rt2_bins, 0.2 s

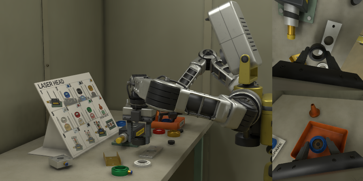R 425 -277 32, 37 -60 -71, -85 -53 0, 55. L 403 183 57, 0 -1 -100, -100 1 0, 55. Base. Camera -50 1498 441, 33 -93 -14, -94 -33 0

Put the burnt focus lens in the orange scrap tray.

0 128 127 122 128 128 128 151 128 128 128 128 128 128 150 128 128 128
